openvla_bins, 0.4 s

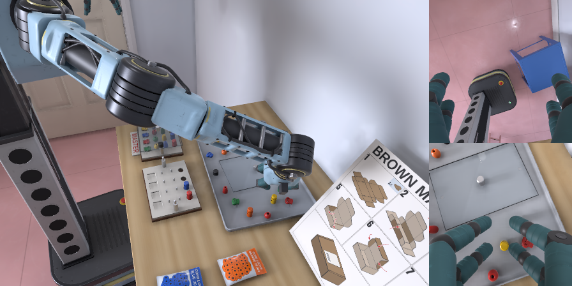R 156 96 786, 1 32 95, 100 6 -3, 19, tips 19 -17 131, 19 18 131, -19 18 131, -19 -18 131. L -467 -556 1277, -1 76 65, 100 -4 6, 112, tips 19 66 131, 19 -66 131, -19 -66 131, -19 66 131. Base. Camera 660, 1 -76 -65

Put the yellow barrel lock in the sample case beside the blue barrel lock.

128 129 129 128 129 129 43 128 128 128 128 128 128 128 128 128 128 128 128 128 128 128 128 128 128 255 128 128 128 128 128 128 128 128 128 128 128 128 128 128 128
